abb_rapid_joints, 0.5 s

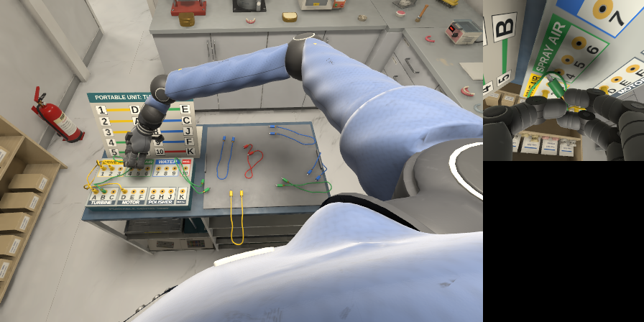R joints 69 25 -95 93 -41 -4 -29, 736 166 130, 3 62 -78, -100 4 -1, 0, tips 0 -8 159, 15 10 160, -15 2 160. Torso joints 919. Base. Head -25 58. Camera 121 -34 900, 47 -22 -85, -43 -90 0
MoveAbsJ [68.8,24.9,-94.6,93.3,-41.2,-3.9,-29.0], vmax, fine, tool0;
g_MoveTo 0.0;
Set_thumb [0.0,-7.7,158.9];
Set_index [15.2,9.6,160.3];
Set_middle [-15.2,2.4,159.7];
Set_torso [919.1];
Set_base [0.0,0.0,0.0];
Set_head [-25.3,58.3];

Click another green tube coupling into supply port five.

MoveAbsJ [57.1,28.8,-86.1,93.0,-30.3,-2.1,-14.6], vmax, fine, tool0;
Set_thumb [0.0,-4.4,156.6];
Set_index [15.2,7.4,159.0];
Set_middle [-15.2,-0.2,159.2];
Set_head [-25.2,58.2];
